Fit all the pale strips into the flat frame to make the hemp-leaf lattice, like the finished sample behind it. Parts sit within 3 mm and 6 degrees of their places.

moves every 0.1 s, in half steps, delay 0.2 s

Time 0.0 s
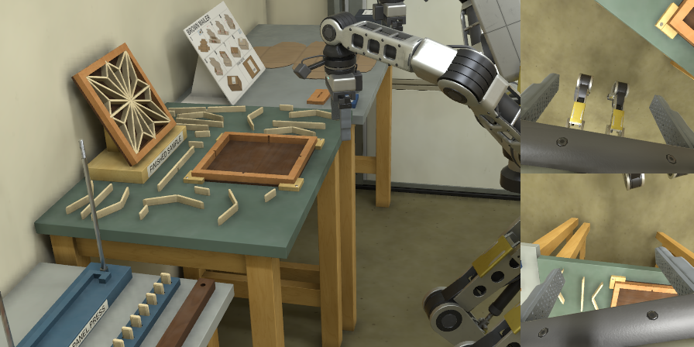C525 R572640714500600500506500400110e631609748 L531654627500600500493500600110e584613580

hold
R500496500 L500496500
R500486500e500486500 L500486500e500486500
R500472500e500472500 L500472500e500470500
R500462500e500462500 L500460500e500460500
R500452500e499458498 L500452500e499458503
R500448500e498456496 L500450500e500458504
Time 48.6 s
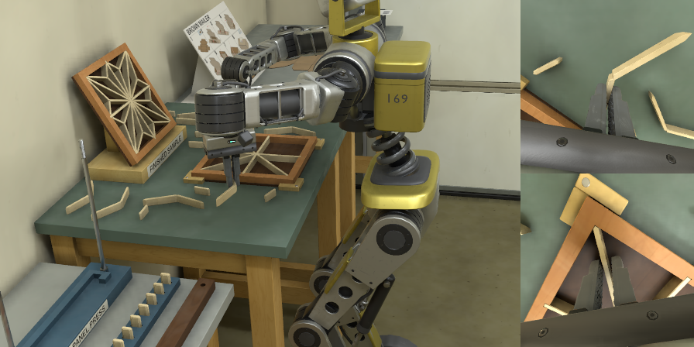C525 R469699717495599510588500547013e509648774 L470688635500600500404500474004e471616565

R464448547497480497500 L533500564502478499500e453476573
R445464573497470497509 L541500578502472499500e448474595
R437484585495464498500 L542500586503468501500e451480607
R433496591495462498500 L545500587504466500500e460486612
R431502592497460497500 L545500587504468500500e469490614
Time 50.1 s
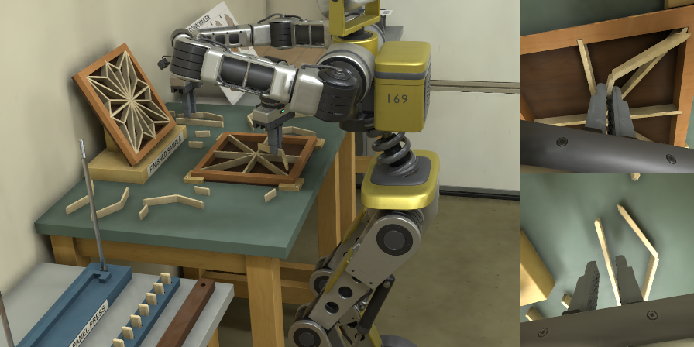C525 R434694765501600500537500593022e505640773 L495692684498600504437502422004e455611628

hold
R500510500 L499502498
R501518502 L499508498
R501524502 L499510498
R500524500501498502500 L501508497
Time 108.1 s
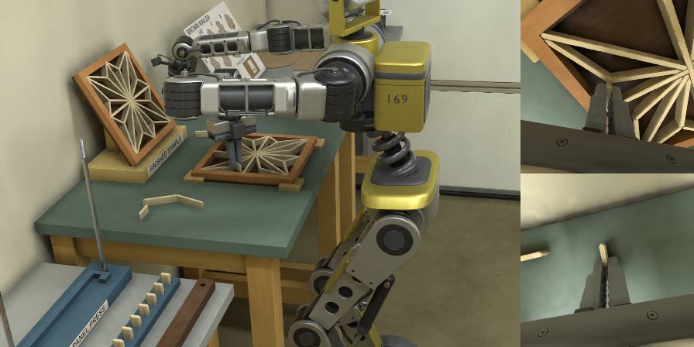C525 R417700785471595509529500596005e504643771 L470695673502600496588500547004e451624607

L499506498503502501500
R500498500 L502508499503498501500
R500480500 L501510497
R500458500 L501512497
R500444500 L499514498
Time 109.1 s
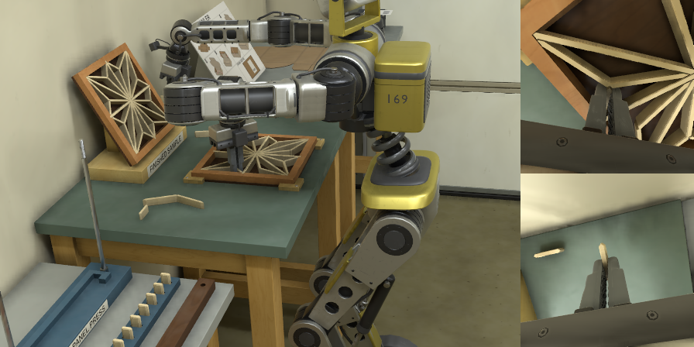C525 R417688785471595509529500596005e505638773 L470699673500600500588500547004e451626605

L500502500500500500510
L500502500500500500508
R502500495 L500496500
R512500477501494502500 L500474500
R526500454501486502500 L497452497500496500500
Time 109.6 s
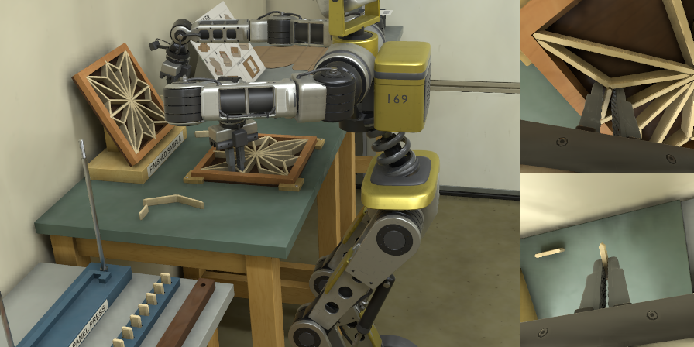C525 R417688785471595509529500596005e505638773 L470699673500600500588500547012e451626605

R543500424502478504500e548504540 L478448484500480500500
R555500401500472504500e550502539 L459458468500462500509
R561500390500468504500e545500533 L444474457500448500500
R561500386499468503500e534502522 L438490453500442500500
R561500386499468503500 L434498450500440500500
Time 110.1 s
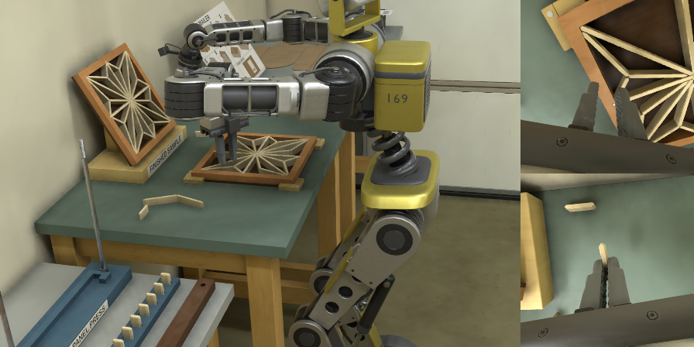C525 R427688766466594504511499599005e514639781 L464688668500600500577500564021e453621599

R561500386497468503500 L434502448500440500500
R562500387498468505500 L436506449500440500500
R562500387498468505500 L436506449498440501500
R562500387497468503500 L434508450498440501500
R562502387497468503500 L437512451500442500500e513500475
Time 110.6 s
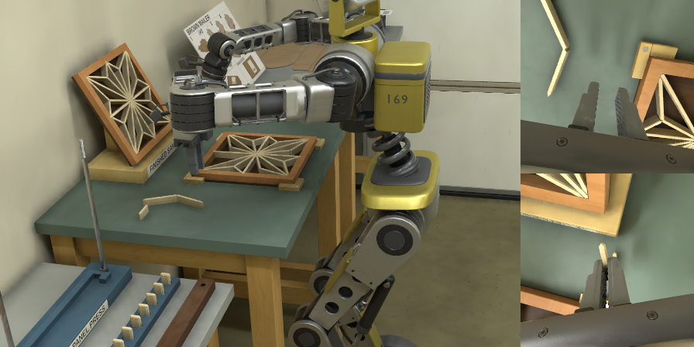C525 R446688732462592492478499598005e521640785 L444688653500600500524500597021e458623583

R558508394499470503500 L447516460500452500500
R552514405499472503500 L461518471500464500500
R535520435497482503500 L477520482500480500500
R520522465498490501500 L490518491498490501500
R509514485 L497510497
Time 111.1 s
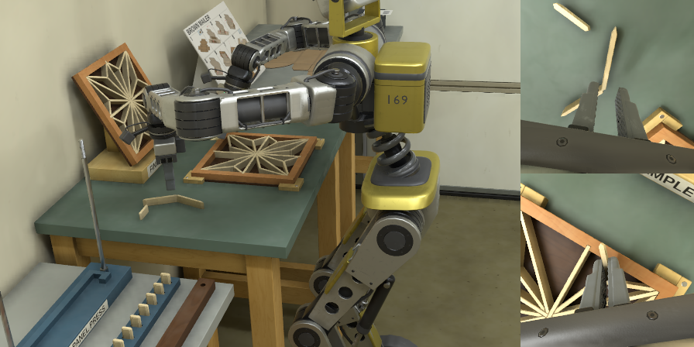C525 R459690707462591482455499589005e516644781 L432692643501600500485500599021e460624579

L498504501501500502500
R498500501
hold
hold
hold
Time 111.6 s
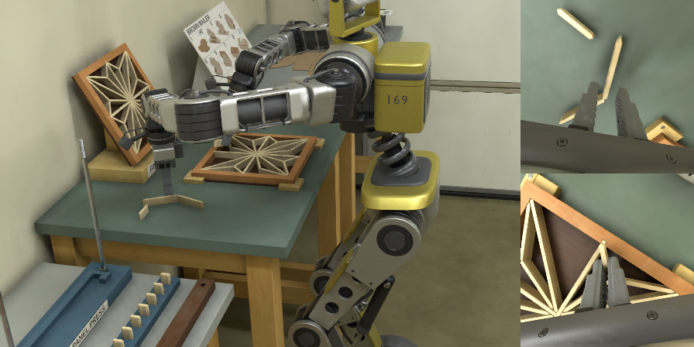C525 R461693705463591480453500588005e514646780 L431694643500600500483500598021e460625578

R500504500 L497506499
R500508500 L493516499
R500510500 L496522500
R501508502499502503500 L498524501
R503506503 L500520500
R508504503501502497500 L500514500
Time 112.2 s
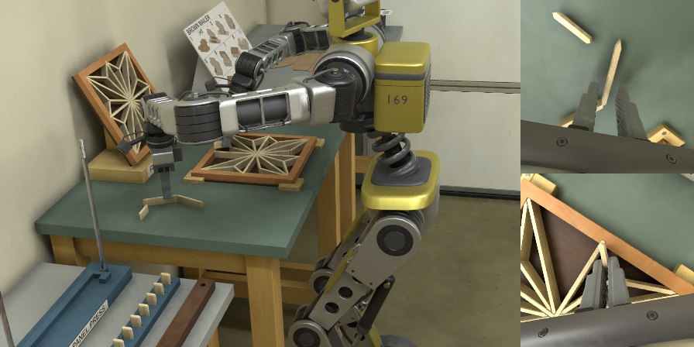C525 R461694705463591480453500588005e515646779 L430697643500600500483500599021e460626579

R505502502505502491500
R501502502508500488500 L500502500500500500478
R500502500506496489500 L500502500
R502502499505494491500
R500502500502498495500e490488493
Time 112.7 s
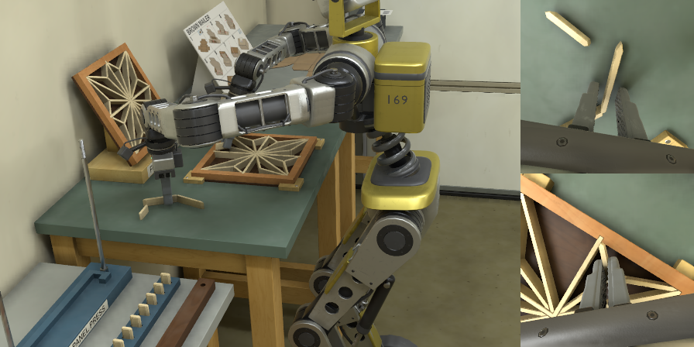C525 R462695705468593484454500589005e513646778 L430700643500600500483500599005e459627579

R499504503502504495500e493494494
R498506501
R499508498501500497500 L500498500
R499510498 L500480500
R497512499 L500458500
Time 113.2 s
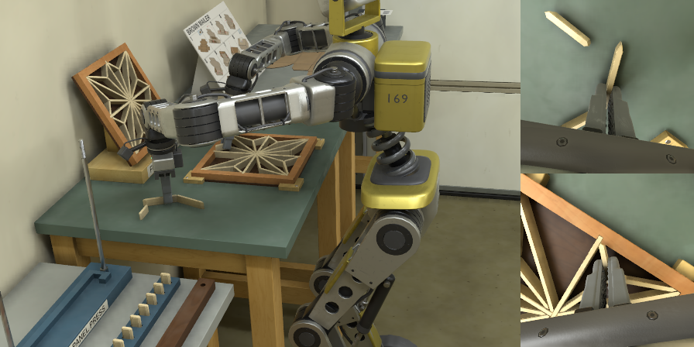C525 R462696705472595485453500588005e511645777 L430700643500600500483500599004e459627579

R498512501 L500446500
R498510501 L500446500
R498508501 L498466501
L498488501
hold
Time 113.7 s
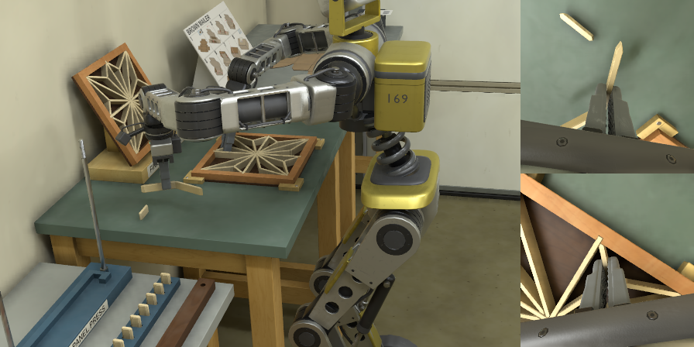C525 R462699705473595485453500588005e511647776 L430690643500600500483500599004e460623578

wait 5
R500500500
hold
hold
hold
R500500500500500500510
R500500500500500500508
hold
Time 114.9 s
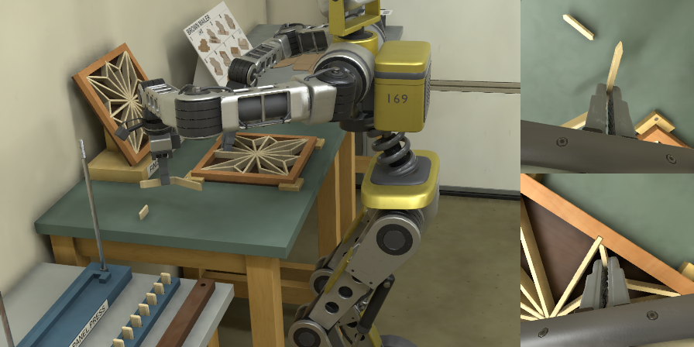C525 R462699705473595485453500588005e511647776 L430688643500600500483500599004e460623578

hold
R500492500 L504502509500496500500
R500470500 L517502529500486500500
R492452517503506497500 L533500555500474500500
R477448552506520489500 L549498586499460503500
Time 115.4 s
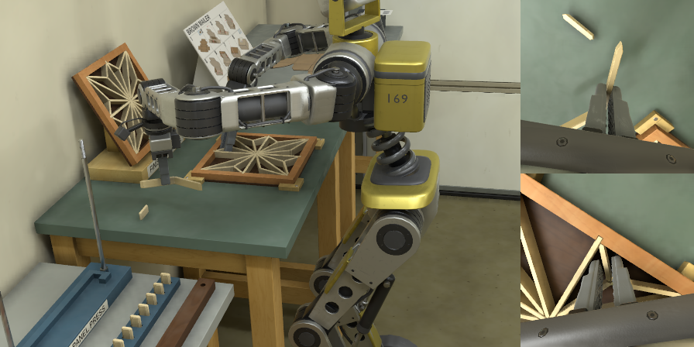C525 R462697705473595485453500588013e511645777 L431689644500600500480500598004e459623580

R462462587506536480509 L561500604500452504500
R453484606508544474500 L564500610500448504500e472488595
R452502609508546473500 L563502608501448502500e478488599
R455514601504544474500 L560506602501450502500
R463522584502536479500 L551512587501458502500
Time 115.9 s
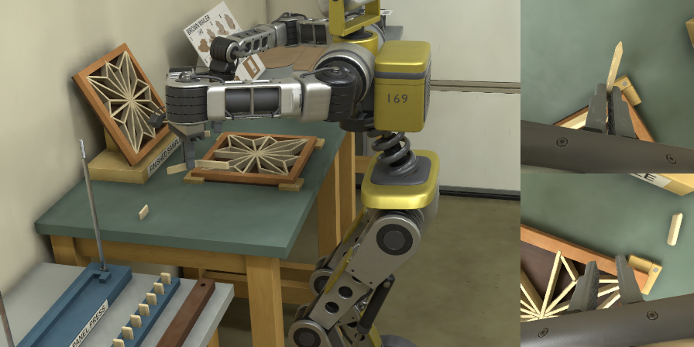C525 R453688725486599497479500598022e510639778 L446688669497600499443500582004e452620602

R477526552503522488500 L534516557501472502500
R489524525502510495500 L517516528501484502500
R497514508501504497500 L506510508
hold
hold
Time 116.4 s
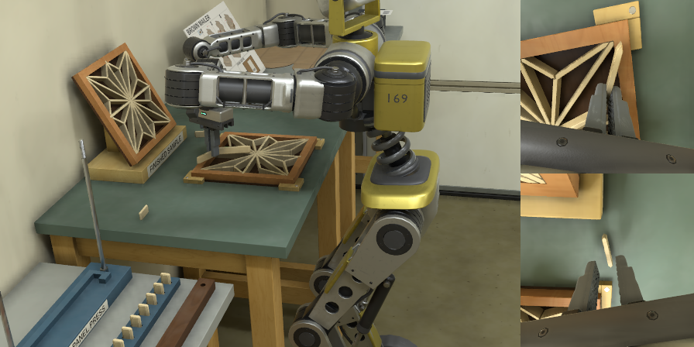C525 R446694740500600500503500600022e509640776 L455692686496600498422498563004e451622617

hold
hold
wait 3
R500508500500498500500 L500504500
R500518500 L500508500500498500500
R500524500500498500500 L500510500
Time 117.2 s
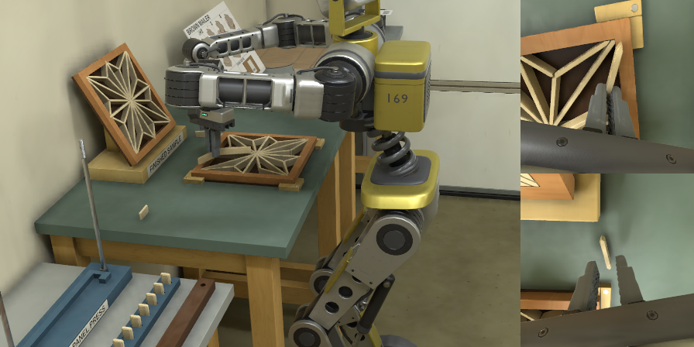C525 R446694740500600500503500600022e509640776 L456692686496600498422498563004e451622617

R500524500 L503508501
R500520500 L507504501500502500500
R500514500 L511502504499504498500
L506502504501502497500
R500502500500500500478 L503504501502500495500
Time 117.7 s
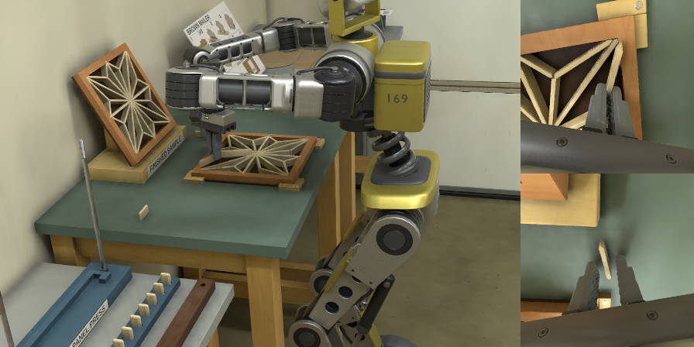C525 R446700740500600500501500600022e509642776 L457694686496600498423499563004e451623618

L501504497503498497500
L501504497501496497500
L500504500501500497500
L499504503501504497500
L498506501
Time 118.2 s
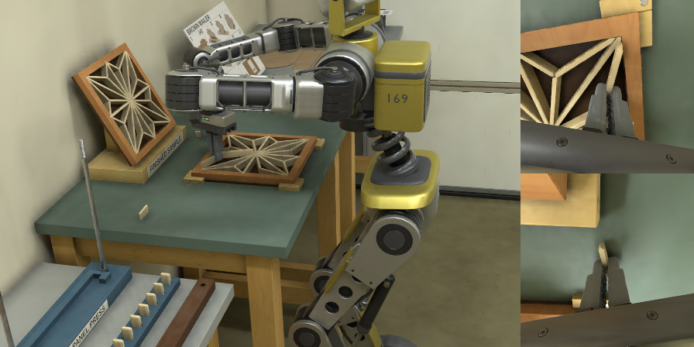C525 R446700740500600500501500600005e509643776 L457695686499600499422500563004e451624617

R498498501 L497506499500498500500
R500480500 L497510497
R500458500 L497512499
R500446500 L499514498
R500448500500500500500 L500514500
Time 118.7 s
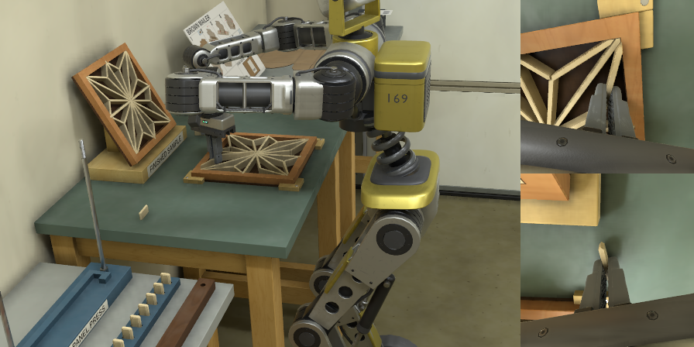C525 R446696740500600500502500600005e509641776 L457697686500600499422501563004e451626617

R500466500
hold
hold
hold
hold
L500502500500500500510
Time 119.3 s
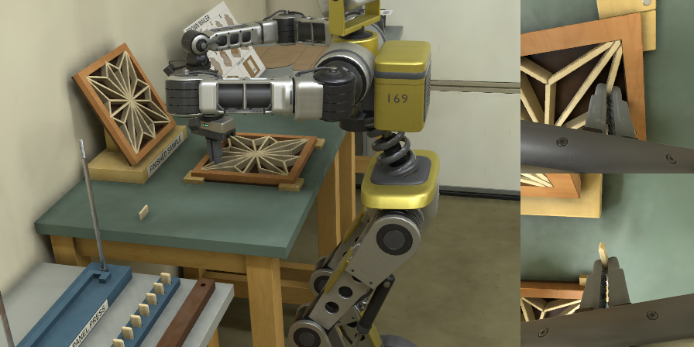C525 R446688740500600500502500600005e508638776 L457699686500600499422500563004e451626617

L500502500500500500508
R501500497500502500500 L500498500
R502498486501510502500 L500472500
R507500471501518502500 L495448493
R513500450500532504500 L473446459500492500500
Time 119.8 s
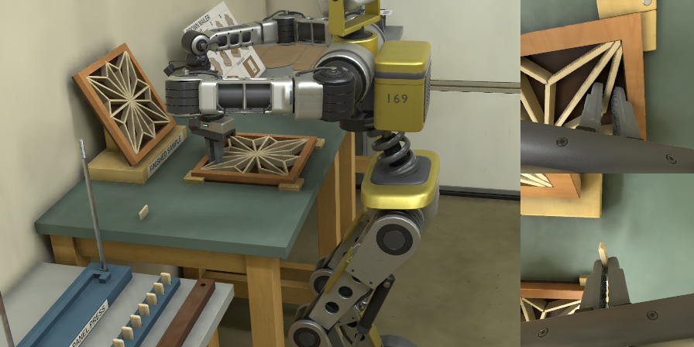C525 R446688739500600500505500600005e508638776 L457697686500600500422500563012e451625616

R518500433500544504500 L448456422500484500509
R520500421502550505500 L434476400500480500500
R522500416502554505500 L431494393500478500500e519494404
R522500416502556505500 L427502390500478500500
R522500416502558505500 L427504390500478500500
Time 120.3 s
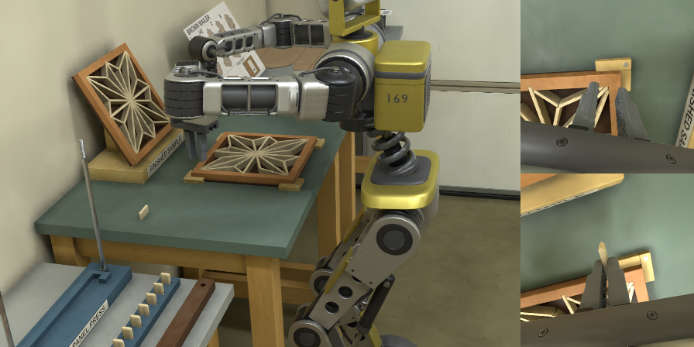C525 R450688723495600502539500592005e505639773 L445687669500600500415500553021e453621601

R524504415503558503500e460498450 L429506389500478500500
R524506420503556503500e460500443 L430508391500478500500
R518508433504546505500e469510450 L432512396498480501500
R515512450503536503500e477512458 L439518407497482499500
R510516467501524502500 L457524438500488500500
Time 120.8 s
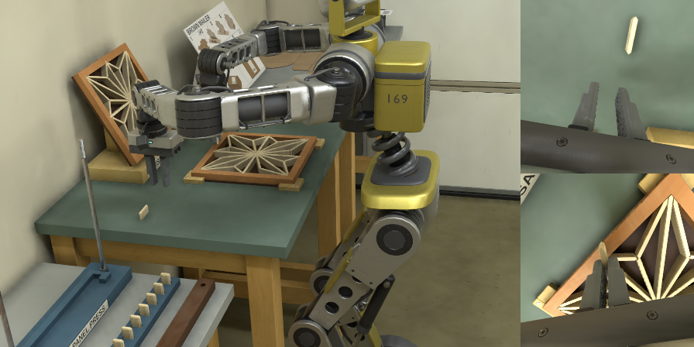C525 R457690699493599510582500558005e494641758 L424689636500600500405500532021e462623576

R504516483500512500500 L477526467500492500500
R502510495500504500500 L490516487
hold
hold
hold
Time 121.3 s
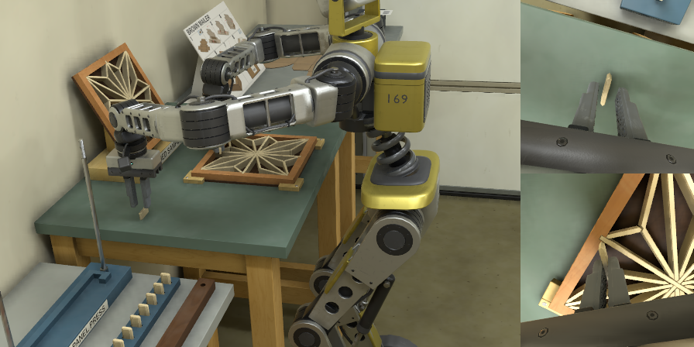C525 R458693694494599511588500547005e492642754 L417694626501600500403501526021e463626573

hold
hold
L501500502
hold
L501500502
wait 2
R500504500 L500508500500502500500
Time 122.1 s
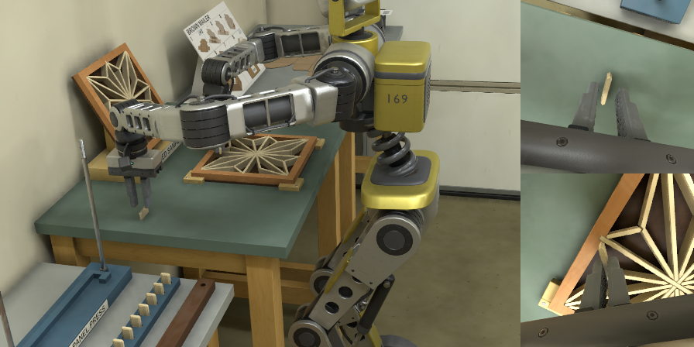C525 R458692694494599511588500548005e492642754 L417694627501600500403501526021e463626573

R500508500 L500518500500504500500
R500510500500502500500 L500522500
R502510499 L500522500
R503506497500502500500 L500520500
R503502492498502501500 L500514500
R504502494492502497500 L500508500
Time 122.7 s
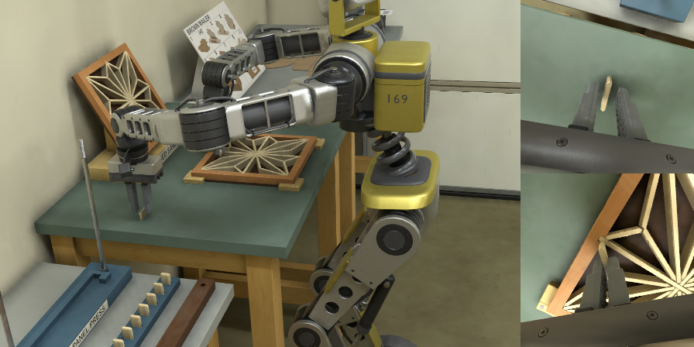C525 R459695694494599511588500547005e492644754 L417699627501600500404501528021e463628573

R501502497488500492500 L500504500501500502478
R500502500488496492500
R499502498491494495500
R500502500495498498500
R503504501495504498500
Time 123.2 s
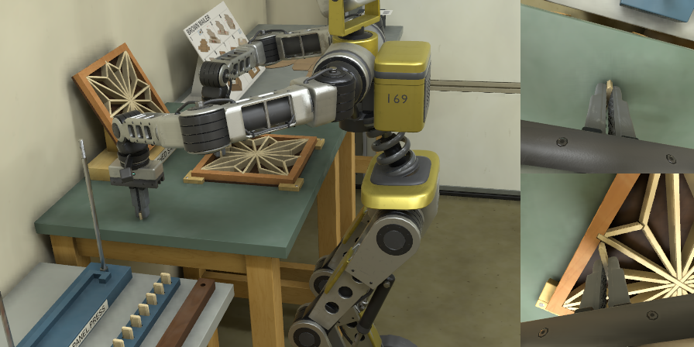C525 R459695694498600503588500547005e493645756 L417700627500600500404500528004e463628573

R501506502
R498508501497500499500 L500496500
R498510501499498498500 L500478500
R499512503 L500458500
R501512502 L500446500
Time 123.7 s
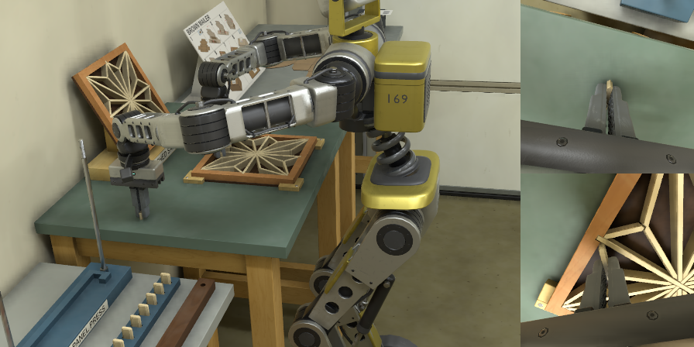C525 R459697694500600500588500547005e494647757 L417700627500600500404500528004e463628573

R500512500 L500446500e504472498
R500508500 L500466500e501478502
Le499492503
hold
hold
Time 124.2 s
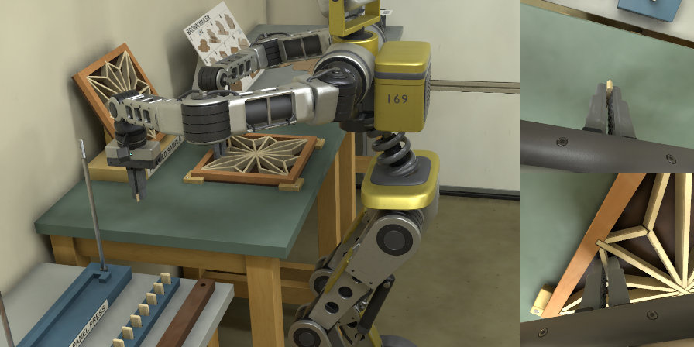C525 R459699694500600500588500547005e494648757 L417688627500600500404500528004e464623572

hold
L500500500
R500502500500500500510
R500502500500500500508
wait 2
R500486500 L513500510500510500500
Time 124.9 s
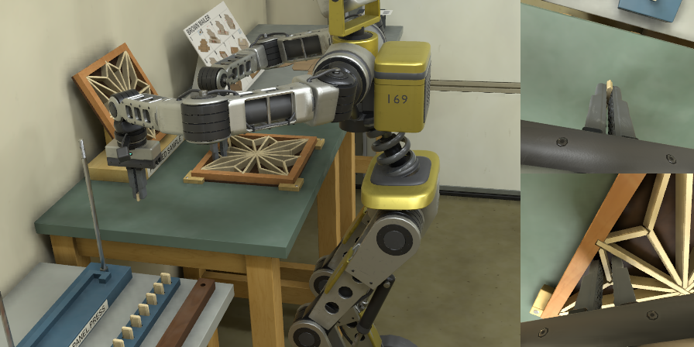C525 R459699694500600500588500547013e494648756 L417688627500600500404500528004e464623572

R500462500 L533500525500526500500
R489448520498508505500 L560500546502546499500
R473448558496520511500 L588500566503566497500
R458462588495530513503 L604500577503578497500
R449482603494536516500 L607500580503580497500
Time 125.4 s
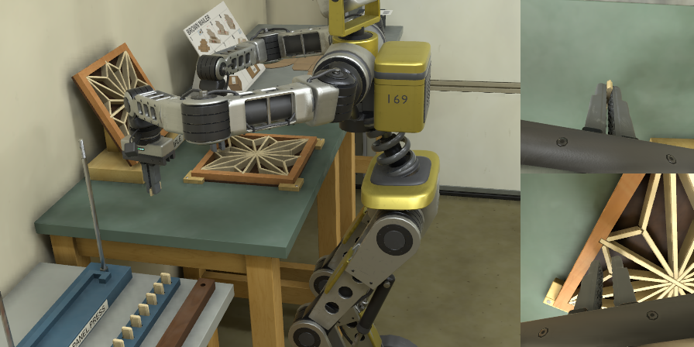C525 R457691697497600499590503543013e494645758 L427688634500600501414500551004e464623572

R445498609495540518500 L606500578504580494500
R445504614495540519500 L606500578502582495500
R445504614498540521500 L606500578502582495500e468490571
R444502612500540520500 L606500578501580493500
R442504611502538519500 L606500578499580494500
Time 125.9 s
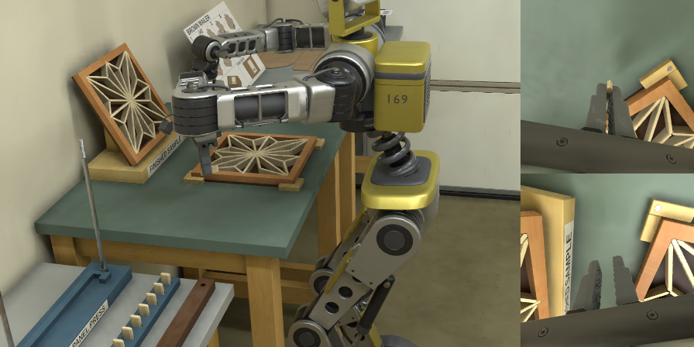C525 R443688726480598498598520509016e506643774 L457688655505600501475500597004e459623582

R437504609504536518500 L608500577500580496500
R425502598503530516500 L606500578500580496500
R412500583503524512500 L606500576499580494500
R405502562501514508500 L599504572498578495500
R404506540 L590508565498570496500
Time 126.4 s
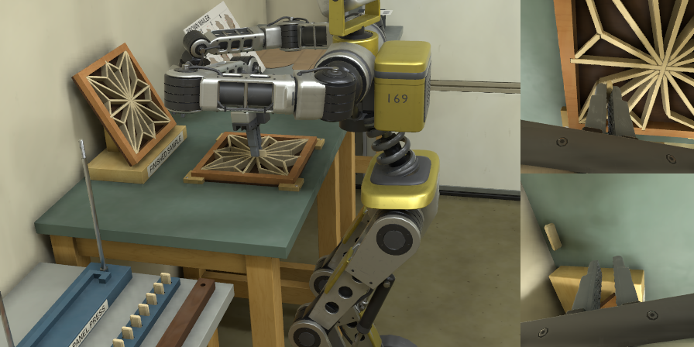C525 R422689758466593509590536476016e509643776 L489688679508599494556500583004e451622619

R421514524 L577512556499558498500e526508604
R449522509503500501500 L551518537499540498500e522508569
R475522502 L526520519499520498500e514510537
R490514498 L510512507502508499500
hold
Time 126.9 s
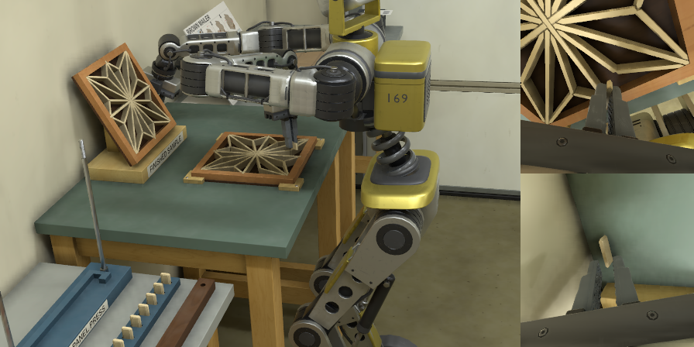C525 R405692765464593510589537474016e498642764 L506692691506599488587500549004e457625642

hold
hold
hold
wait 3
R496508500 L497504499
R493516499500498500500 L497508499
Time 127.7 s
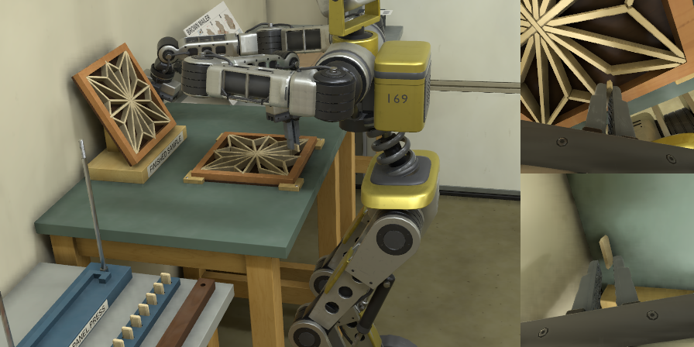C525 R405693764464593511589537474016e497643762 L507693691506599489588500547004e457625643

R491522500 L500510500
R493520503 L501510502
R492516501 L498506505498502501500
R494512501 L494502507500502500500
R498508501 L495500504508502503500
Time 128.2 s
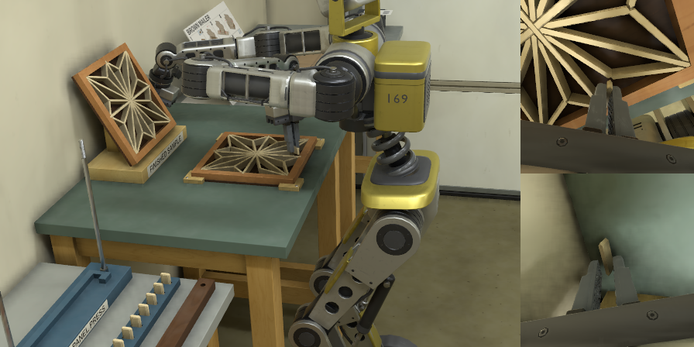C525 R403698765464593510589537475016e495644759 L506695691506599489588500547004e457626643

R500504500500500500484 L499502503514500507500
L499502503512496508500
L501502502509492505500
L499502503506498504500
L498504501505506502500
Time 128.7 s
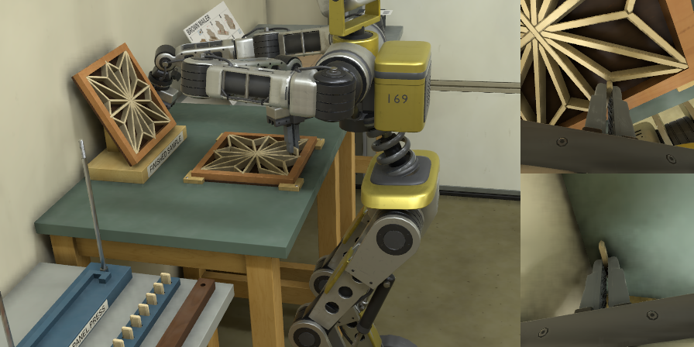C525 R402699765464593510589537475005e494644758 L506695692502600496588500548004e457626643

L498506501503504503500
R498498501 L500508500503498501500
R498480501 L502512499
R500460500 L502514499
R500448500 L500512500
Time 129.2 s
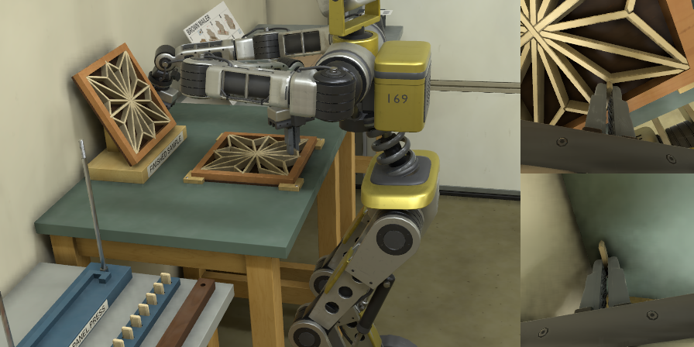C525 R402699765464593510589537475005e494644758 L506697692500600500588500548004e457626642

R500448500 L499510498
R500468500 L499506498
L500502500
R500500500
hold
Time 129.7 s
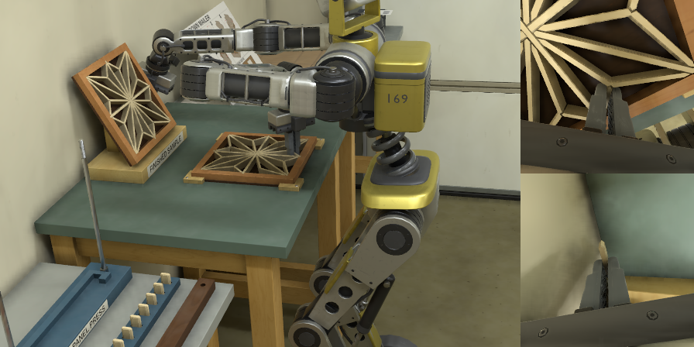C525 R402688765464593510589537475005e494639759 L506699692500600500588500548004e456627642

L500502500500500500510
L500502500500500500508
hold
hold
R504500500500496500500 L500496500
R525500491499486498500 L500474500
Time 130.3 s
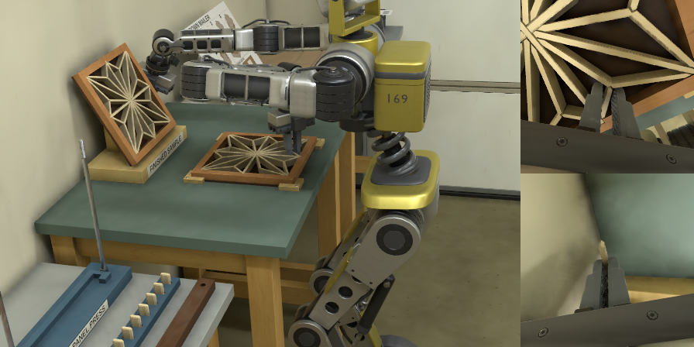C525 R402688765464593510589537475005e494639759 L506699692500600500588500548012e457627642

R549500483500472496500 L497452497
R582500473501454493500 L481444478500494500500
R608502463501440488500 L464446457500486500540
R620502454503432488500 L450460441500482500540
R618500446506430489500 L444474433500480500527
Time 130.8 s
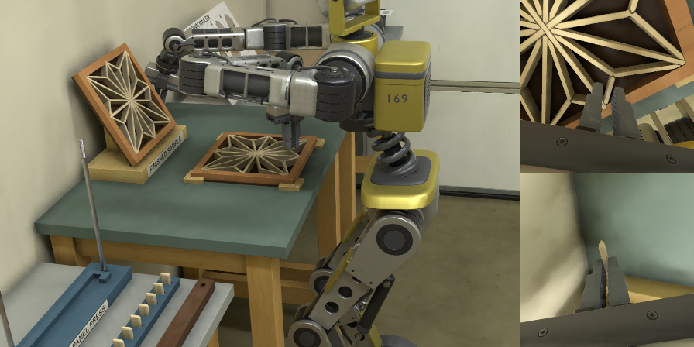C525 R416688760466594502594534500005e507642775 L503689689500600500586500551017e454621634

R611502434508430488500e551496537 L441482430498480501500
R601502421509430490500e529492520 L440484428498480501500
R586502407509430491500 L444486427500478500500
R575502397509432491500 L448486422500478500500
R565500390510436493500 L452486421498478501500
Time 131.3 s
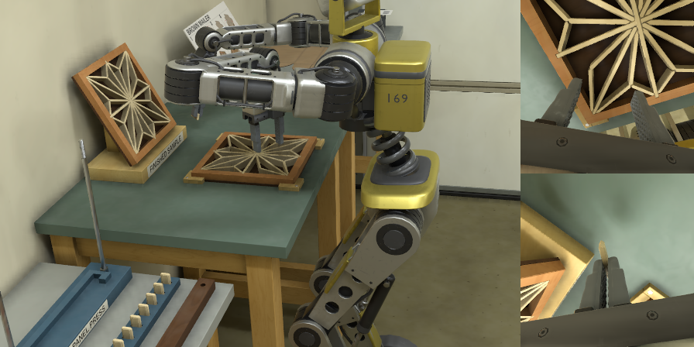C525 R443688745477597491580525554005e519642783 L489683672500600500576500564060e452618611

R557500387509440496500 L456486419498476501500e536496392
R553500387510440498500 L463486416498476501500e546496390
R550500386510440498500 L469486411498478501500
R551500388509440500500 L475486408500478500500
R551500388510440502500 L478484409500476500500
